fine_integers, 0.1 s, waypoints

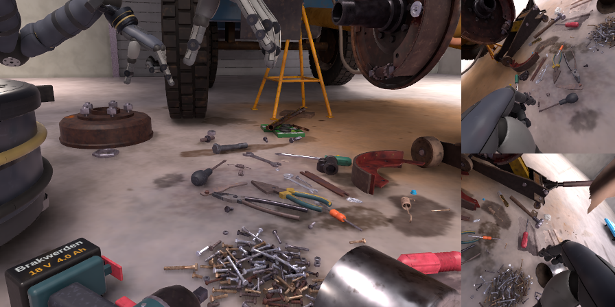R 580 92 314, 0 0 -100, 100 0 0, 96, tips 15 -12 123, 21 106 124, 4 106 125, -13 107 122, -28 104 102. L 314 431 248, 0 0 -100, -100 0 0, 71, tips 15 12 123, 16 -105 124, 6 -44 79, -10 -40 71, -22 -39 66. Camera 674 -421 327, -17 94 -29, 98 18 1
58010,9199,31410,22219,22206,-4,9600,1492,-1201,12307,2112,10562,12425,393,10631,12533,-1256,10666,12164,-2816,10434,10224,31414,43083,24765,22205,-22223,0,7145,1511,1220,12302,1569,-10489,12404,594,-4363,7919,-1023,-3959,7148,-2184,-3878,6587

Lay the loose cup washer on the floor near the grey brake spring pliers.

58024,9168,31413,22221,22199,-4,9600,1492,-1200,12307,2112,10562,12425,393,10631,12533,-1256,10666,12164,-2816,10434,10224,32002,43125,24435,22197,-22221,5,6337,1512,323,12401,1462,-9632,12488,585,-4332,7498,-1023,-4059,6648,-2152,-3922,6044
